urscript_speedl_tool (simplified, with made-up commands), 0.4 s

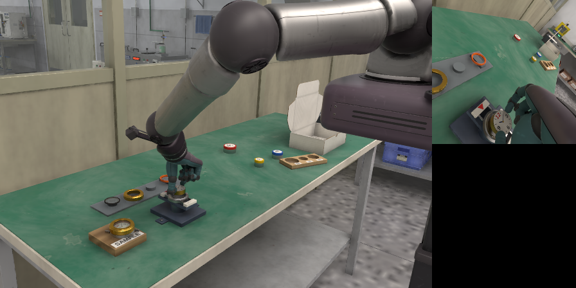R -81 434 925, -2 100 2, 38 -1 93, 20, tips 17 22 107, 17 69 108, 6 45 63, -10 43 56, -22 41 51. Base. Camera 1303, 1 31 95, 100 -4 0

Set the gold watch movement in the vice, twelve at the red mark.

speedl(in_tool([0.000, 0.000, 0.013, 0.00, 0.01, 0.02]), a=5)
rq_move(241)
set_thumb([0.000, 0.000, 0.000])
set_index([0.000, 0.000, 0.000])
set_middle([0.000, 0.000, 0.000])
set_ring([0.000, 0.000, 0.000])
set_little([0.000, 0.000, 0.000])
set_base([0.000, 0.000, 0.000])
